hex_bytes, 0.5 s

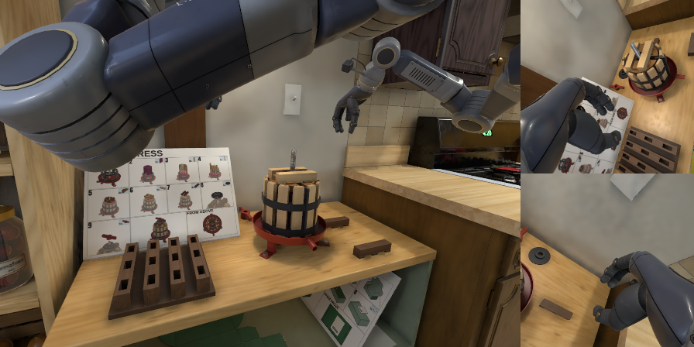R 278 37 821, 1 100 -1, -36 2 93, 38, tips 15 20 124, 24 73 125, 7 73 125, -10 41 66, -21 39 60. L -112 -20 515, 0 100 0, -38 0 -92, 33, tips 15 -23 125, 23 -70 125, 6 -71 126, -10 -40 66, -22 -40 59. Base. Camera 383, 1 23 97, 100 -4 0

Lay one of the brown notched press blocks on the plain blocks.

6E582BD4C7D980B7F29BF8008008008008008008008008008008008008008008008067FD7FD800800800A92800800800800800800800800800800800800800800800800800800
